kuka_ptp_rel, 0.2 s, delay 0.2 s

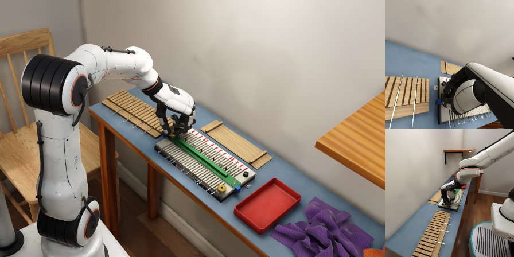R joints -34 -3 122 -58 57 68, 517 188 59, -2 -1 -100, 91 -41 -1, 9, tips 21 49 177, 34 81 178, 9 77 175, -14 57 94, -30 55 85. Torso joints 339. Base. Camera -182 -648 936, 53 57 -62, 77 -63 8

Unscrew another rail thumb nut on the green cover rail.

PTP_REL {A1 -2.78, A2 2.43, A3 -3.18, A4 -4.97, A5 9.93, A6 9.26}
GRIP(15.7)
SET_middle({middle_x 0.1, middle_y 1.6, middle_z 0.4})
